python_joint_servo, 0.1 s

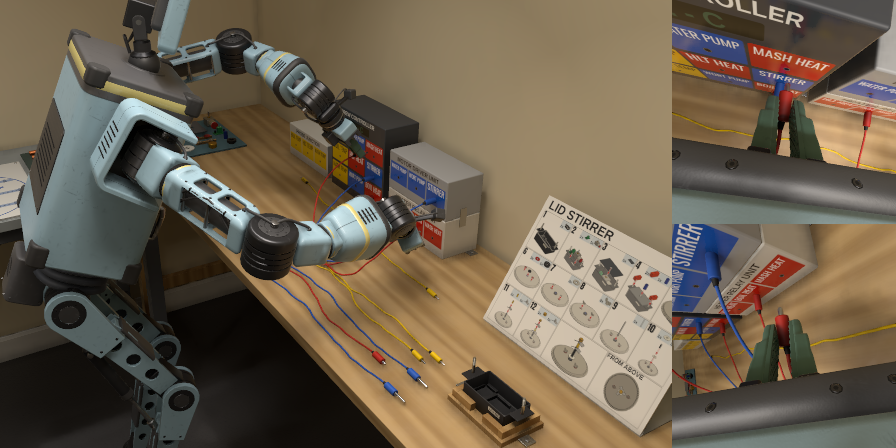R joints 81 64 -63 86 -69 40 -171, 619 -338 111, 54 59 -59, 11 -75 -65, 12. L joints 127 5 -106 81 -114 74 -90, 630 -10 190, 60 8 -80, 14 -99 1, 13. Torso joints 422. Base. Camera -167 -1725 970, 35 81 -47, 92 -39 0
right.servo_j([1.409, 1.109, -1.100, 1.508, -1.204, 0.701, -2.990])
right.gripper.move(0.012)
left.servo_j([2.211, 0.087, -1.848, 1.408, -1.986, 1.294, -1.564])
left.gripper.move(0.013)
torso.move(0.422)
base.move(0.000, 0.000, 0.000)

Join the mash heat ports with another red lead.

right.servo_j([1.413, 0.972, -1.131, 1.395, -1.266, 0.661, -2.979])
right.gripper.move(0.000)
left.servo_j([2.189, 0.081, -1.859, 1.386, -2.002, 1.274, -1.566])
left.gripper.move(0.000)
